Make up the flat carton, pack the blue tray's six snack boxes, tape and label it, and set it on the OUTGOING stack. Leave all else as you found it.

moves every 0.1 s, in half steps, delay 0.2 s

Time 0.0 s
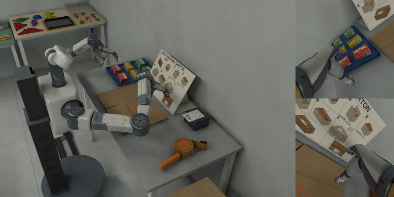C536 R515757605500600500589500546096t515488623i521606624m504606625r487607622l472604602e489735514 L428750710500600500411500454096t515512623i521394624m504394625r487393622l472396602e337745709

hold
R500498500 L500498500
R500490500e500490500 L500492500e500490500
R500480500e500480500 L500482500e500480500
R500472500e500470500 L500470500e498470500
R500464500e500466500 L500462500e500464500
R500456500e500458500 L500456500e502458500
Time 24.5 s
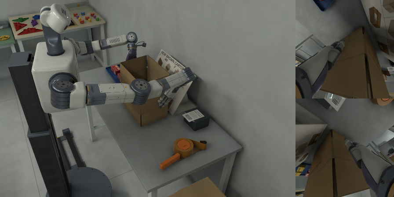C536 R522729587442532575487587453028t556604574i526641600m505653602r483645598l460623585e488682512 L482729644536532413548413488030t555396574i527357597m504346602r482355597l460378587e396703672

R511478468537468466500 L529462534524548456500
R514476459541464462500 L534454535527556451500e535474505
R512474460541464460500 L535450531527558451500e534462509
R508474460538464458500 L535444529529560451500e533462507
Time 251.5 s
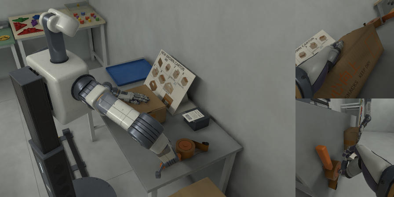C536 R527760493554567552431500572049t515515625i524578626m506579625r490540566l478539560e496656419 L479771594544589491411545510028t549394575i527357597m505347602r482355598l460377586e355744601

Rt500498500i500502500m501500500r500500501 Lt500500501r501511511
Rm500502501l500500501 Lt499499500m500505506l500502501
Ll500502501
Lt499500500r501510510l500502500
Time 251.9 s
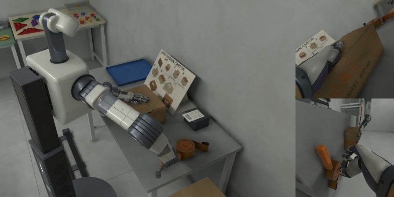C536 R527760493554567552431500572042t515519624i523576625m506577625r490540566l479539560e496656419 L479771594544589491411545510028t550395575i527357597m505347602r482356598l460378586e355744601

R502502502t500499500 Lt500501500m500505505
Lm500504505l500501499
R502508502500502500500 Lt501500501m500505505
R504536501500512500500 Lt501500501m500505505l500499498
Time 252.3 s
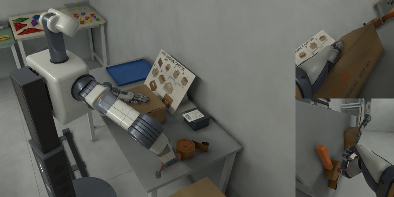C536 R527760493554567552431500572045t515517624i523577625m506577625r490540566l479539560e496656419 L479771594544589490411545510028t548394574i527356597m504346602r482355597l460378584e355744601

R505566503500524500500 Lt500500501r502511511l500502502
R505578503500524500500 Lt501501501i500502502m500506506
R504570501498516500500 Lt503502501l500502503
R502558502498508500500
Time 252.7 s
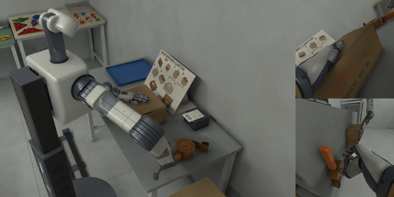C536 R528771493560566545440500580046t515516624i523577625m506577625r490540566l479539560e499664421 L478771594544589490411545510028t550394574i527356596m504346601r482354597l460377584e355744601

R500548502 Lm500506507r502512511l500502503
R502530502 Lt501501501l500499500
Lr501512512l500500501
Lt500500501m500507507l500501502
